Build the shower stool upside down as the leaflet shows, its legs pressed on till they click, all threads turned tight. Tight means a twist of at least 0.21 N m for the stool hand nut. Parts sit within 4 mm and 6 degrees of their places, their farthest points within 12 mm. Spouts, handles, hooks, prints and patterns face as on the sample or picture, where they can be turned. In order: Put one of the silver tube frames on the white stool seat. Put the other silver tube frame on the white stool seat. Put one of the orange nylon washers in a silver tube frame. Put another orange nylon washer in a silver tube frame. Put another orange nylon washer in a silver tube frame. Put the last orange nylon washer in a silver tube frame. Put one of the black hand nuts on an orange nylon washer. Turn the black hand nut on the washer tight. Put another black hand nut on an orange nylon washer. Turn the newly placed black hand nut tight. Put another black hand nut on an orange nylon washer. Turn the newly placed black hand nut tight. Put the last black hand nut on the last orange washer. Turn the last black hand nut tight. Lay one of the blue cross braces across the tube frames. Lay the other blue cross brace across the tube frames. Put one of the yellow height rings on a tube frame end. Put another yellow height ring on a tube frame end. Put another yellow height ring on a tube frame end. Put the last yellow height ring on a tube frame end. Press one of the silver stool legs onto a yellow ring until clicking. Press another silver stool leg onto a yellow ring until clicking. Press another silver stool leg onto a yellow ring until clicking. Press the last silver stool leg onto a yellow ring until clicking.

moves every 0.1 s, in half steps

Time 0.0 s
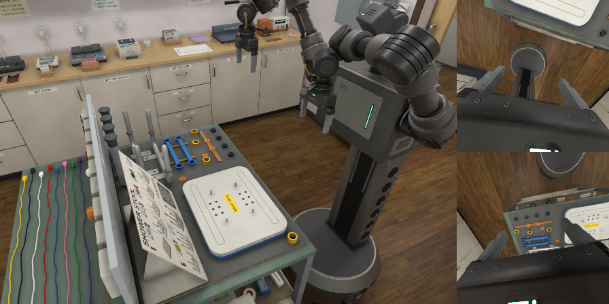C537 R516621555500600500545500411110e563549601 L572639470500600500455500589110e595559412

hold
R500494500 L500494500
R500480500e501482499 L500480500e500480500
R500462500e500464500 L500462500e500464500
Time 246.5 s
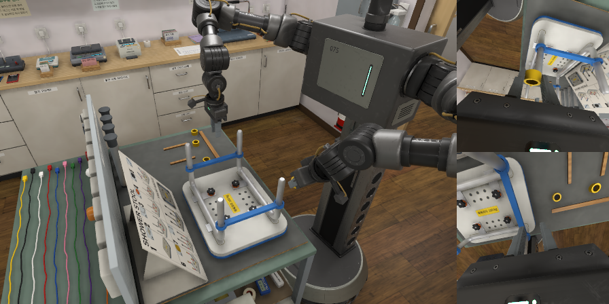C537 R485663490500600500459500591030e477563543 L546651412476582553409500459032e610573340

L447482551
L464518535500500500500
L484536515
L499532501
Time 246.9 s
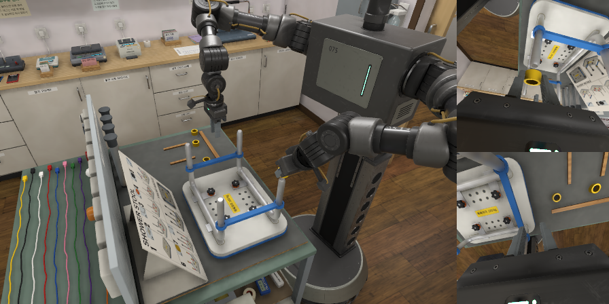C537 R485663490500600500459500591030e477563543 L538652419477582552409500459032e600574344

L503516497
L501504499
hold
hold
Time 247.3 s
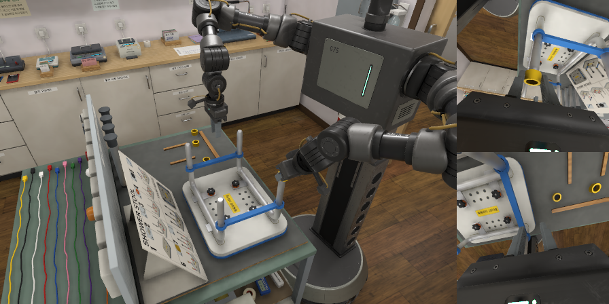C537 R485663490500600500459500591030e477563543 L539654419476582553409500459032e600576344

hold
L500500500
hold
hold
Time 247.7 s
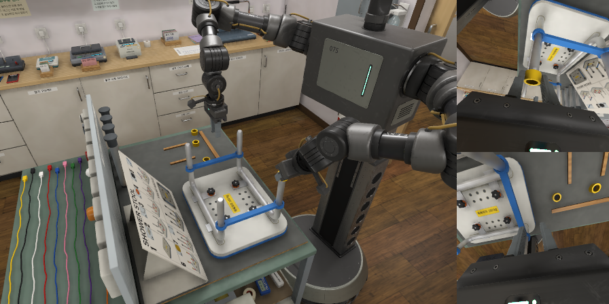C537 R485663490500600500459500591030e477563543 L539654419476582553409500459032e600576344

hold
L500508500
L500518500
L500526500
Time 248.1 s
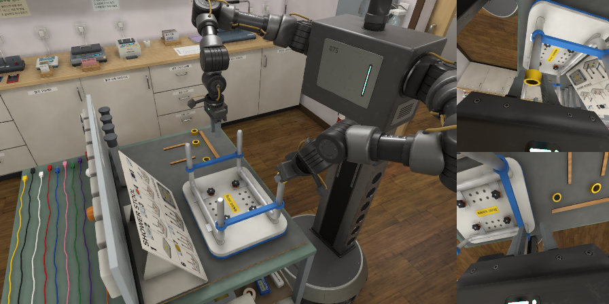C537 R485663490500600500459500591030e477563543 L539656419476582552409500459032e599577344

L500532500
L501548501
L501566501
L501578499e487546505
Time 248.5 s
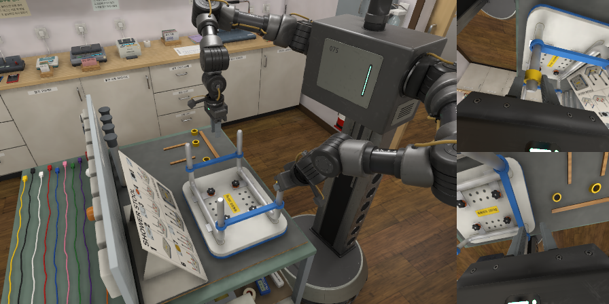C537 R485663490500600500459500591030e477563543 L539667419477582553409500459032e598584344

L501578499e489548506
L501572499
L501560501
L500542500
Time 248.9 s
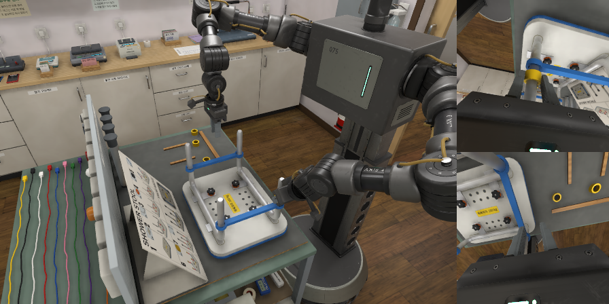C537 R485663490500600500459500591030e477564543 L539680419477582553409500459032e596593346

L500526500
L500512500
hold
hold
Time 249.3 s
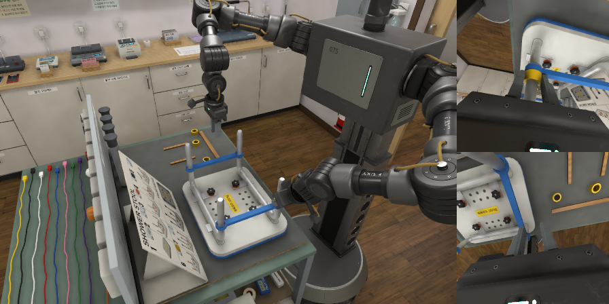C537 R485663490500600500459500591030e477564543 L539683419476582553409500459032e596596346

R494510521499502504517 L500502500500500500513
R487522546496506510500 L501498499
R480536574495510514500e499542586 L507482487
R475542591492512517500e507552604 L513460474
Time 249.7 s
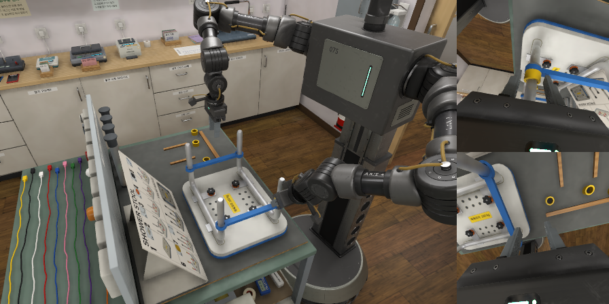C537 R482668500493600497463500593047e477568551 L539681417476582553409500459045e597595345

R475546600494512519500e514554614 L518434460
R477546601492512520500e525562617 L525422450
R477542598495510520500e535558618 L528414444
R475542600495512520500e545554616 L529416440
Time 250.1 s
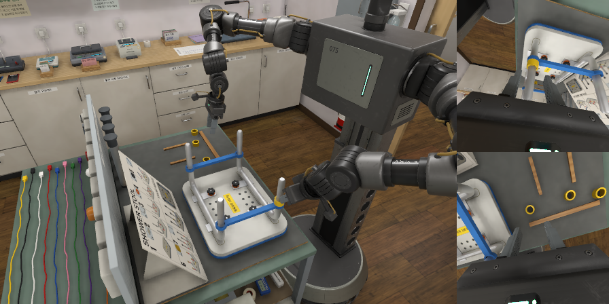C537 R477677520480598494470500596047e482579574 L544665408476582552409499459045e607584341

R474544601495512520500e555546614 L529412437
R474546601494512521500e569548616 L530412438
R474544601494512521500e579542612 L530412438
R475542603495512520500 L530412438
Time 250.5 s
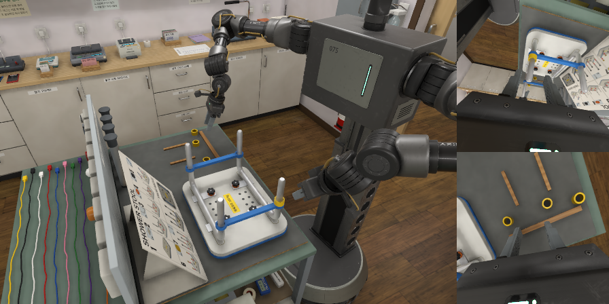C537 R472686540466594493479500598047e494588597 L550648395476582552409500459045e621573337

R477542601495512520500 L532414437
R474544601497512521500 L530414435
R472546600497512521500 L530414435
R469548597497512521500 L528418441
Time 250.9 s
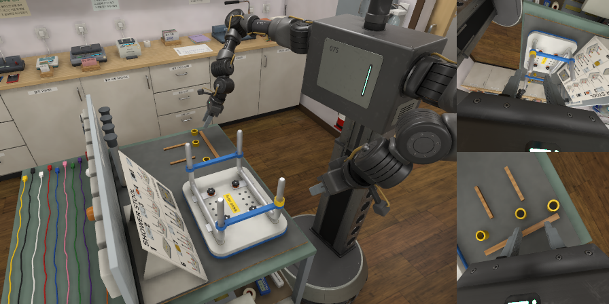C537 R467695560453588494487499599047e509591612 L556631383476582553409499459045e634565337

R465552588497510521500 L524432451
R460556572498510520500 L516450463
R460554542498506514500e485524484 L506472479
R466546513e477530478 Le502486504
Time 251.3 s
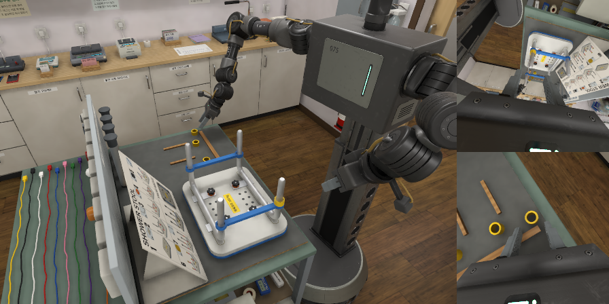C537 R460705573443582497493499600047e511594613 L559622377476582553409500459045e640561338

R480528498497500503500
R491510495
L503500500
hold
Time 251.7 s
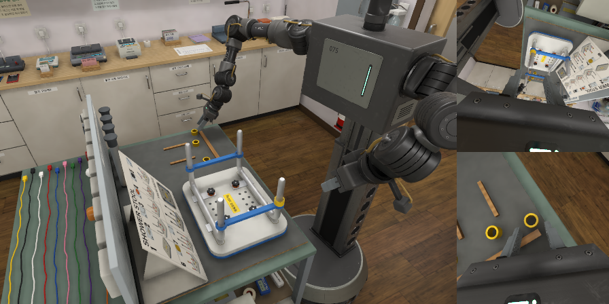C537 R458707573443582496493500600047e509596611 L559622376476582553409500459045e640559338

hold
hold
hold
R500500497 L499500499
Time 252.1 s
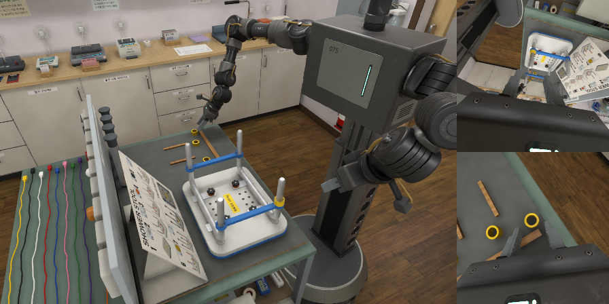C537 R458707572443582496493500600047e509596611 L559622376476582553409500459045e640559338

R500500497
hold
hold
hold
R486516498
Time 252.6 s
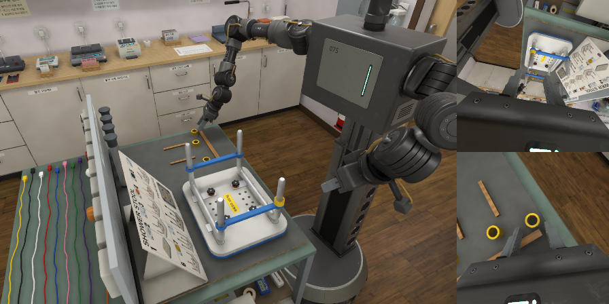C537 R458708572443582496493500600047e509597611 L559622376476582553409500459045e640559338

R474532495
R470542494
R473538497
R484526499
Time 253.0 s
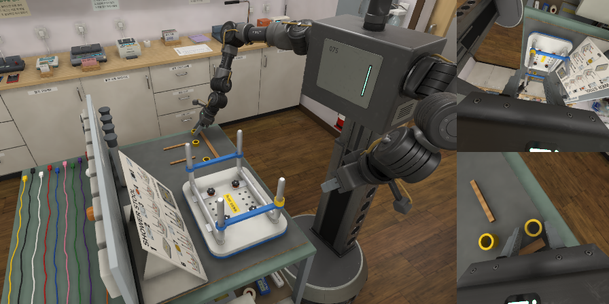C537 R452715571443582496493500600047e504601606 L559622376476582553409500459045e640559338

hold
hold
R500498500500500500460
R500498500500500500460
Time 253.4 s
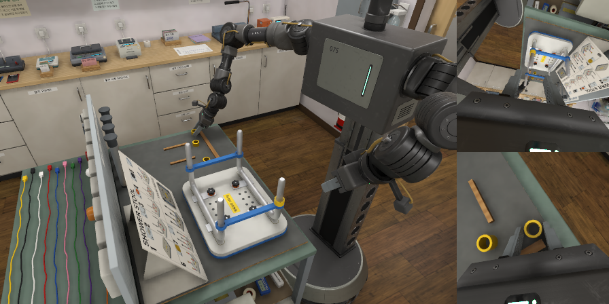C537 R452716571443582496493500600034e503602605 L559622376476582553409500459045e640559338

R499500499500500500460
R500500500
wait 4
R501500501
hold
hold
R503476500500502500500
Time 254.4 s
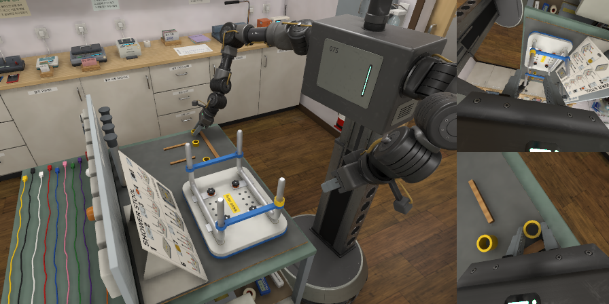C537 R452716571443582496493500600032e504602605 L559622376476582553409500459045e640559338

R504452496500506500500
R512430476500514500500
R525424455501524499500
R535424437501530499500
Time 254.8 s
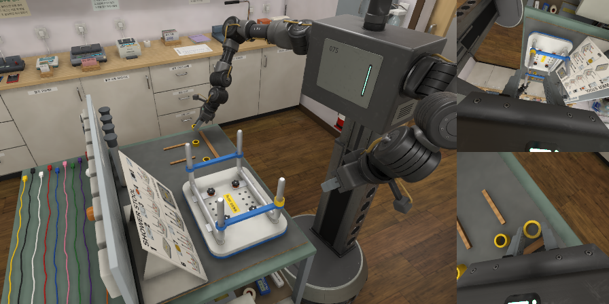C537 R455704567443582501502500600032e506597609 L559622376476582552409500459045e640559338

R537428428501532499500
R534436431500528500500
R530442441501526501500e431504422
R529448445503524500500e417504395
